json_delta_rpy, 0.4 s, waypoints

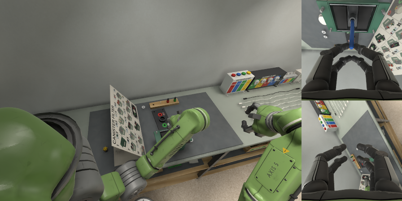R 540 -176 1216, 64 4 -76, -76 -3 -65, 25, tips 18 -20 147, 18 20 146, -18 20 147, -18 -20 147. L 498 102 1054, 42 32 -85, -64 77 -2, 7, tips 18 10 147, 18 -12 147, -18 -6 146, -18 6 146. Base. Camera 103 36 1642, 60 31 -74, 46 -89 0

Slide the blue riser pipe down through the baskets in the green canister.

{"right": {"position": {"x": 0.1, "y": 0.0, "z": 0.0}, "index": {"index_x": 0.0, "index_y": -0.1, "index_z": 0.0}, "middle": {"middle_x": 0.0, "middle_y": 0.1, "middle_z": -0.1}, "ring": {"ring_x": 0.0, "ring_y": 0.2, "ring_z": 0.2}}, "left": {"position": {"x": 2.3, "y": 0.9, "z": -45.4}, "grip": 0.00, "thumb": {"thumb_x": 0.0, "thumb_y": -6.6, "thumb_z": -2.9}, "index": {"index_x": 0.0, "index_y": 10.2, "index_z": -3.6}, "middle": {"middle_x": 0.0, "middle_y": 6.1, "middle_z": -2.5}, "ring": {"ring_x": 0.0, "ring_y": -6.1, "ring_z": -2.5}}}
